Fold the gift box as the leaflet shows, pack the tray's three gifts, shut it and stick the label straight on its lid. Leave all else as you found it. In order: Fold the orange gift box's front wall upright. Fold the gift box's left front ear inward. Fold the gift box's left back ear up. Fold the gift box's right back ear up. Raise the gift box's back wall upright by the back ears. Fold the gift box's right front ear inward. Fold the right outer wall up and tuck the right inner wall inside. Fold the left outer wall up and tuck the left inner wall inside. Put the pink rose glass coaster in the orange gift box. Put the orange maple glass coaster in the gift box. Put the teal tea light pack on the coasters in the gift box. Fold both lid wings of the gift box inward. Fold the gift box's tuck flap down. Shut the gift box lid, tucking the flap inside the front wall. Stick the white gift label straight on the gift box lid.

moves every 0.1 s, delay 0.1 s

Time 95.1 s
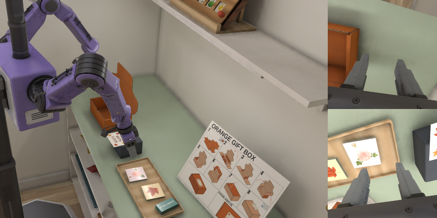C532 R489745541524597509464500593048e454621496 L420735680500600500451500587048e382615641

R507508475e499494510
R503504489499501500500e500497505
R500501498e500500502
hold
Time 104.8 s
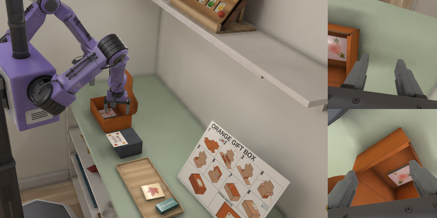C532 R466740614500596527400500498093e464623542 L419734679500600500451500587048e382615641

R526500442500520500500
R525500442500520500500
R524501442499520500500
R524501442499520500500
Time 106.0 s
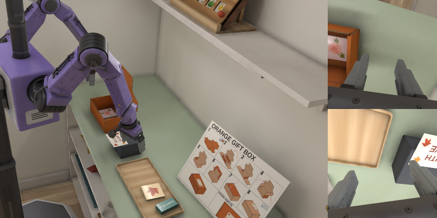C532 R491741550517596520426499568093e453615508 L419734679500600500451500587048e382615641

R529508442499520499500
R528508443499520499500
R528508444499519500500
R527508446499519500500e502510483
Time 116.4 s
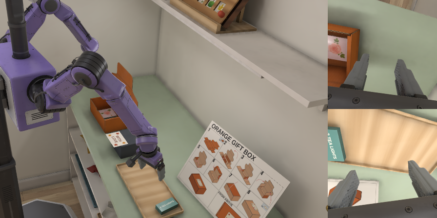C532 R513743511517597520425499566089e455623493 L419734679500600500451500587048e382615641

R527503449499515500500e513510503
R524503455499514500500e513510505
R518502467499510499500e511508505
R510501482500506499500
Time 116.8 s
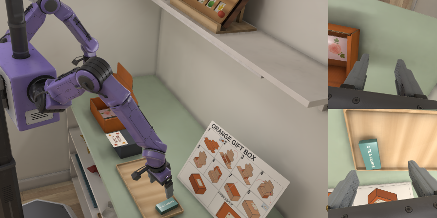C532 R522745492520597516439499579089e459627494 L419734679500600500451500587048e382615640

hold
hold
hold
hold
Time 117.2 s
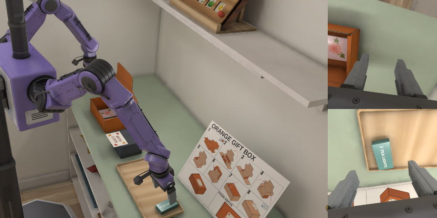C532 R524745489521596516442499581089e460628494 L419734679500600500451500587048e382615640

hold
hold
R500499501
hold
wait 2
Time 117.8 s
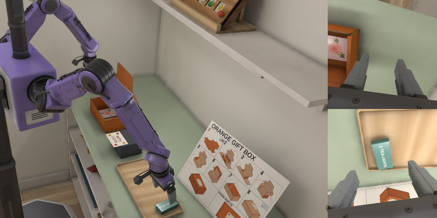C532 R524745489521596516442500581089e460627494 L419734679500600500451500587048e382615640

R502512502500500500463
R504524504
R505532506
R506533506499500500500
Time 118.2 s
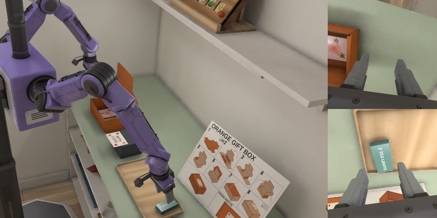C532 R525752491521597516442499581052e463632493 L419734679500600500451500587048e382615640

R506532506
R505529505
R504524505
R504518504
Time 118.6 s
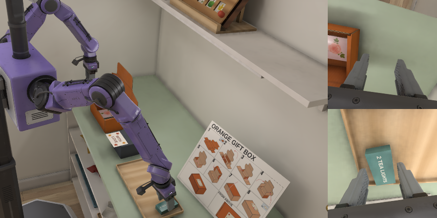C532 R527763493521597515442500581052e468641493 L419734679500600500451500587048e382615640

R502510502
hold
R500500500
hold
hold
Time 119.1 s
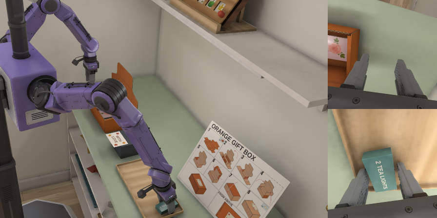C532 R528766493521597515442500581052e469643492 L419734679500600500451500587048e382615640

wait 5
R500500500500499500497
hold
R500500500500500500497
hold
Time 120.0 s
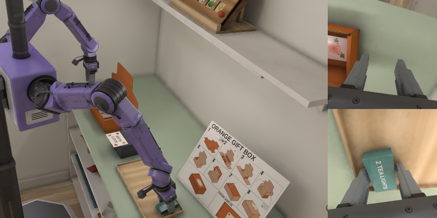C532 R528766493521597515441500581046e469643492 L419734679500600500451500587048e382615640

R499500500500500500497
hold
R500500500500500500497
hold
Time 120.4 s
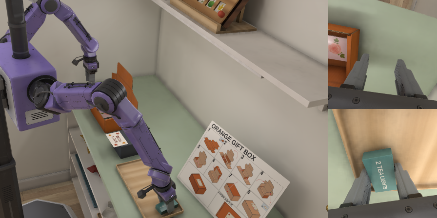C532 R528766493521597515441500581042e469643492 L419734679500600500451500587048e382615640

R500499500500500500497
hold
hold
R500500500
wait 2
R500490500
R499473500
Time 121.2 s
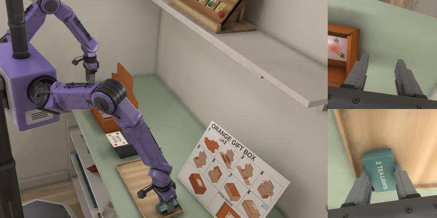C532 R528765493521597515441500581041e469643492 L420734679500600500451500587048e382615640

R495461508500497500500
R487460521500492500500
R479468535500487500500
R474478544500484500500
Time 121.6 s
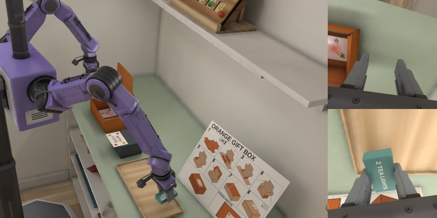C532 R524751500520597517435500576041e464631496 L419734679500600500451500587048e382615640

R472486549500482501500
R471489551500481501500
R470489552500481501500
R470488552501481500500
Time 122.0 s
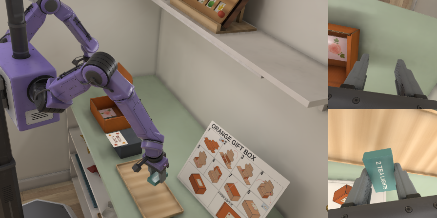C532 R514746518515597520419500558041e460623502 L420734679500600500451500587048e382615640

R470488551501481500500
R470489551501481500500
R470489551500481500500
R471489551500481500500e494488524
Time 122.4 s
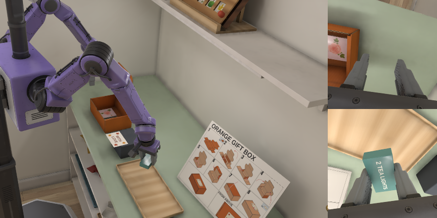C532 R504742538510597524407501537041e457617509 L419734679500600500451500587048e382615640

R471491551500481501500e495490525
R470494552501481501500e497494524
R470497552501481501500
R471499552501481500500
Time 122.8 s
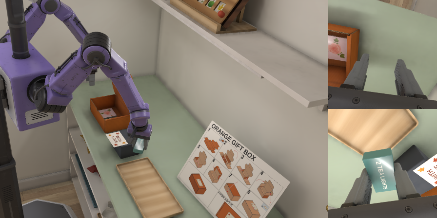C532 R493739558503597525401500513041e456614519 L419734679500600500451500587048e382615640

R471500552500481500500
R471501553500481500500
R471501553501481501500
R471501553501481501500
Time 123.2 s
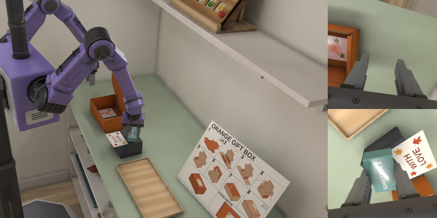C532 R483740578497597525401500488041e456614531 L419734679500600500451500587048e382615640

R471501553501481500500
R471501553501481500500
R471501553501482500500
R472500553501483501500
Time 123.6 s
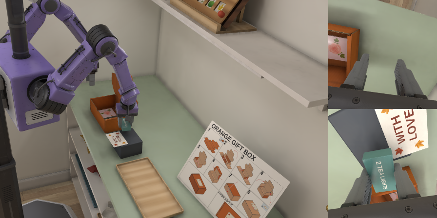C532 R473740597491597523407500464041e456617544 L419734679500600500451500587048e382615640

R472501554501486500500
R473501554501491500500
R473502554
R473502554e482511539
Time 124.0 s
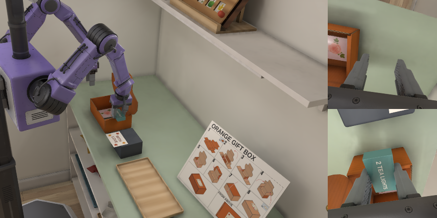C532 R463741617488597522413500452041e453621557 L419734679500600500451500587048e382615640

R473503554e480513539
R473504554e479515537
R477513547e484521534
R483528536e492529532
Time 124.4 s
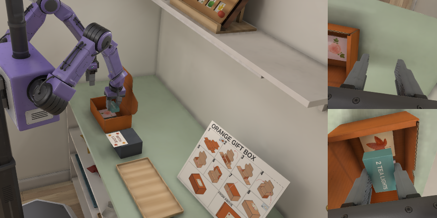C532 R454743637488597522413500451041e446626572 L419734679500600500451500587048e382615640

R490540522e500533527
R496544510e505533521
R501538503501500500500e506528515
R502529501
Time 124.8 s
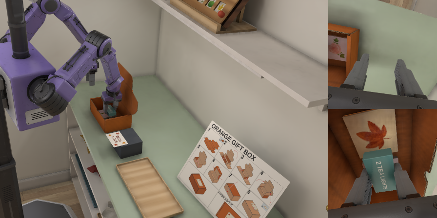C532 R451758643487597522413500451041e447638581 L419734679500600500451500587048e382615640

R501518500
R501509500
hold
hold
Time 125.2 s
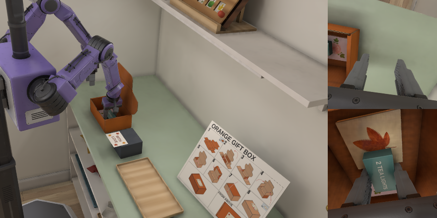C532 R451763643487597523413500451041e448642582 L419734679500600500451500587048e382615640

hold
R500500500500500500510
R500498500
R499483500
R498464499
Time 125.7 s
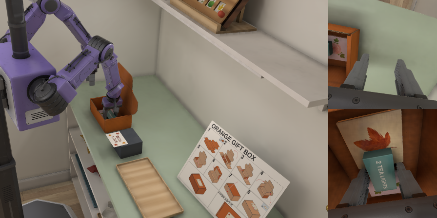C532 R451763643487597523413500451051e448641582 L419734679500600500451500587048e382615641

R496449497
R495447495500502500500
R499461490499507501500
R504480485497514501500
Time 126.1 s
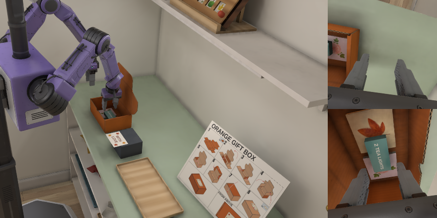C532 R450745642488597523412500453051e443627575 L419734679500600500451500587048e382615641

R509492482496519501500
R511496481496520501500
R510496481496520501500
R509496481496520501500
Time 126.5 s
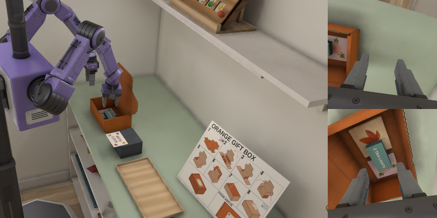C532 R453742635492597521403497475051e439622573 L419734679500600500451500587048e382615641

R509495481496520501500
R510495481496520501500
R510496481496520501500e495492493
R510496481497519501500
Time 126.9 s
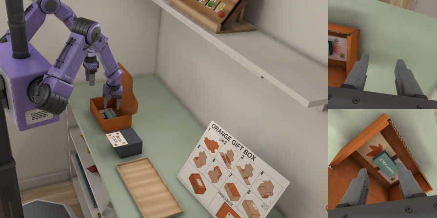C532 R456740628496598518400495501051e436619571 L419734679500600500451500587048e382615641

R510496481497519501500
R510495480496520501500e497493494
R509496481496520501500e499494493
R509496481496520501500e500494492
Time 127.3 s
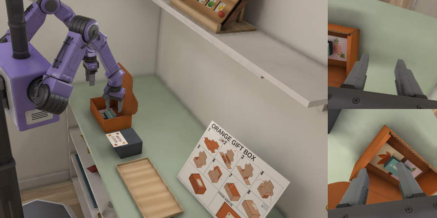C532 R460738620498599515404494527051e435616568 L419734679500600500451500587048e382615641

R510496481496520501500
R510495481496520501500
R510495481496519501500e498495494
R509496481496519501500e499495494
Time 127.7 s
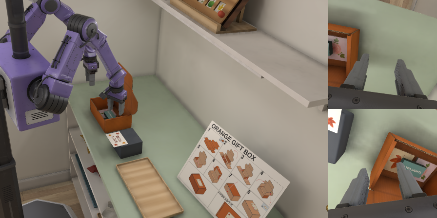C532 R463736613500599510414495551051e434615566 L419734679500600500451500587048e382615640

R509496481496520501500e500495493
R510495481497520501500e499496494
R510495481496520501500e498496495
R509496481496520501500e497497497
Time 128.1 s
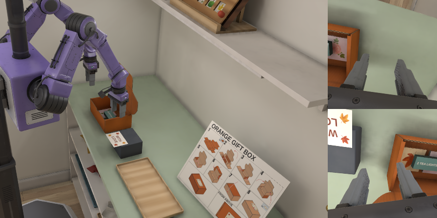C532 R466735606500600505430496571051e434613563 L419734679500600500451500587048e382615640

R510496481496520501500e498497496
R509496482497518501500e501497495
R506497488498512500500e502498495
hold
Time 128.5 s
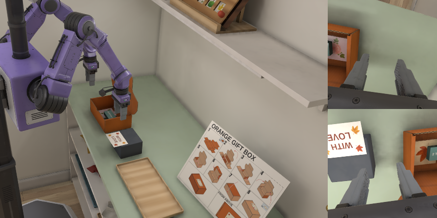C532 R470733599500600501450499586051e433612562 L419734679500600500451500587048e382615640

hold
R500500500
hold
R500499500 L500499500
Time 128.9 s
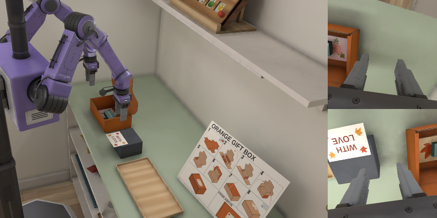C532 R470733598500600500452500588051e434612561 L419734679500600500451500587048e382615640

R500495500e500495501 L500495500e501495498
R500487500e500487501 L500487500e502487498
R500478500e500479500 L500478500e501479498
R500472500e499475499 L500472500e498474498
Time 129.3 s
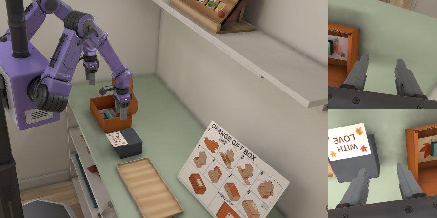C532 R470730598500600500452500587051e433608561 L419731679500600500451500587048e382611640

R500471500e498474498 L500471500e498473498
R500472500e499475499 L500472499e498474499
R500477500e501477501 L500477499e500476501
R500485500e503481504 L500485500e503481503
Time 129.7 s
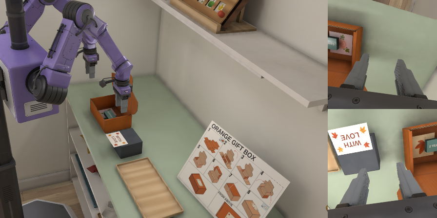C532 R470719598500600500452500587051e433598561 L419720679500600500451500587048e381601639

hold
hold
hold
hold
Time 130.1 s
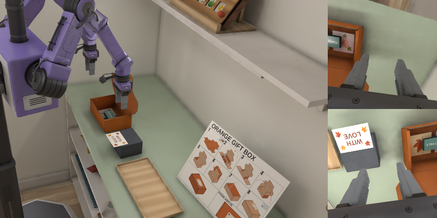C532 R470717598500600500452500587051e433595562 L420718679500600500451500587048e382599640

hold
hold
B491500495
B476500486
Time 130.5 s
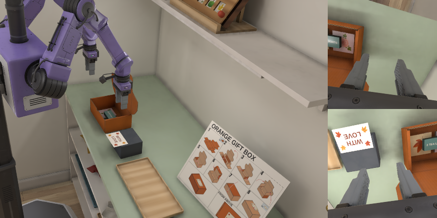C532 R470717598500600500452500587051e432595561 L419718679500600500451500587048e381599639

R498498498500501500500 B462501477
R495496494 L495496494 B456501473
B459501476
B471500484
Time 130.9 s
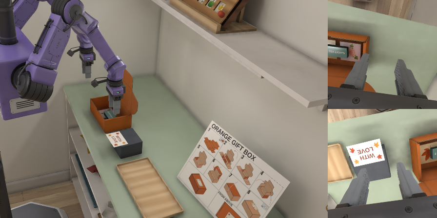C532 R458717581500600500458500591051e418595546 L413718665500600500457500590048e373599628

hold
R506504507
L506504506
hold
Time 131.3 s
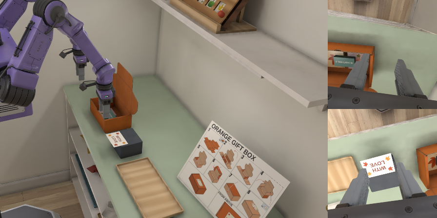C532 R455717577500600500460500592051e415595544 L412718662500600500459500591048e371599626

hold
hold
hold
hold
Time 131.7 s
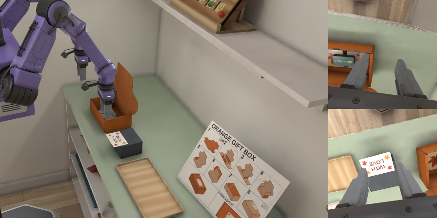C532 R454716576500600500460500592051e415595544 L411717661500600500459500591048e371599626

hold
hold
hold
R499499500500499500484 L499499499500501499487
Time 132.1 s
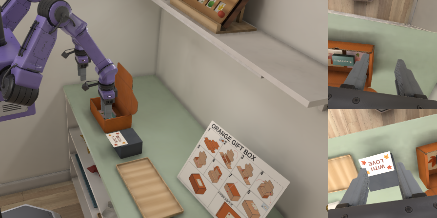C532 R455717577500600500460500592051e415595544 L412718662500600500459500591048e371599626

R505498506501492500500 L503500503499507497500
R511498514501485500500 L507502507499513495500
R515497518501480499500 L510502509498518494500
R514496519501479499500 L510502509498519494500
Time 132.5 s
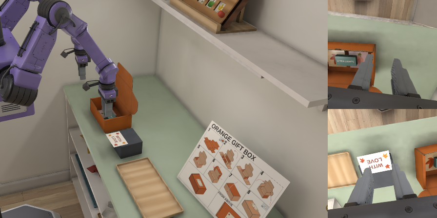C532 R457716580500600501449499586035e419597543 L413718663504600499469503595035e369599632

R514495518502479499500 L510501509498519493500
R513495518502479499500 L509500509498519493500
R514496518501479500500 L509501508498519493500
R515496518501479500500 L510501508498519493500
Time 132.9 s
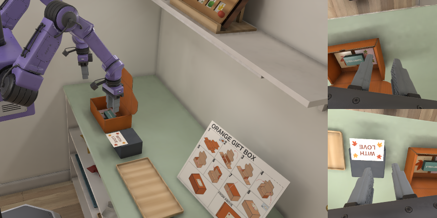C532 R463715586501600503428498569035e424599543 L417719666511599493494507600035e365600642

R515496519501479500500 L510502509498519493500
R514496519502479499500 L510501509498519493500
R514496518502479499500 L510501509498519493500
R514496518502479499500 L510501509498519493500
